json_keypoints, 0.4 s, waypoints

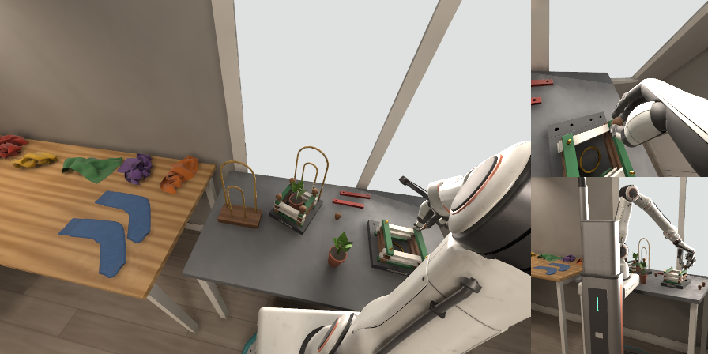R 461 -378 142, 0 1 -100, 52 -85 0, 15, tips 22 51 176, 34 85 178, 9 90 177, -14 60 80, -31 60 72. Base. Camera 23 159 792, 71 3 -70, 4 -100 0
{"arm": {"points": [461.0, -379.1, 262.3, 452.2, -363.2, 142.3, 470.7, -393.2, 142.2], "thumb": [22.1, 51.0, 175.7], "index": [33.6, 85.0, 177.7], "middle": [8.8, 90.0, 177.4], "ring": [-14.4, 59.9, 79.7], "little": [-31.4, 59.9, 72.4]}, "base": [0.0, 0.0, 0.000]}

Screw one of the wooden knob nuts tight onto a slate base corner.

{"arm": {"points": [462.1, -380.4, 262.5, 460.3, -370.4, 142.5, 461.6, -390.4, 142.5], "thumb": [23.3, 68.0, 169.7], "index": [32.0, 75.8, 174.6], "middle": [8.1, 80.4, 173.8], "ring": [-14.7, 60.2, 79.3], "little": [-30.8, 59.9, 72.4]}}
